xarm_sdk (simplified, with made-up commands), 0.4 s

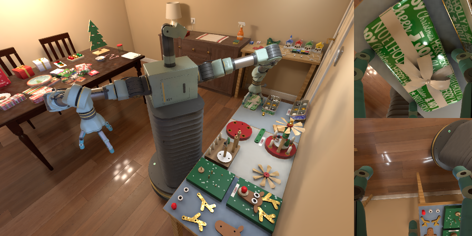R 304 -418 284, 0 0 -100, 0 100 0, 142, tips 0 -82 147, 71 41 147, -71 41 147. L -2 657 15, 0 1 -100, 86 50 1, 142, tips 0 79 147, 68 -40 147, -68 -39 147. Base. Camera 927 -237 849, -74 21 -64, 32 95 -6
right.set_servo_cartesian([303.7, -417.9, 283.9, -180.0, -0.1, 180.0])
right.set_gripper_position(850)
right.move_thumb(0.0, -81.8, 146.7)
right.move_index(70.7, 40.8, 146.7)
right.move_middle(-70.7, 40.8, 146.7)
left.set_servo_cartesian([-1.9, 656.9, 14.8, 179.6, -0.2, 120.3])
left.set_gripper_position(850)
left.move_thumb(0.0, 79.3, 146.6)
left.move_index(68.4, -39.7, 146.9)
left.move_middle(-68.5, -39.4, 146.6)
base.move(0.0, 0.0, 0.0)

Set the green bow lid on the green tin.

right.set_servo_cartesian([303.8, -417.8, 283.9, -180.0, -0.1, 180.0])
left.set_servo_cartesian([-2.7, 656.5, 15.1, 179.6, -0.2, 120.3])
left.set_gripper_position(748)
left.move_thumb(0.0, 68.3, 146.6)
left.move_index(59.9, -34.7, 146.9)
left.move_middle(-59.5, -34.4, 146.6)
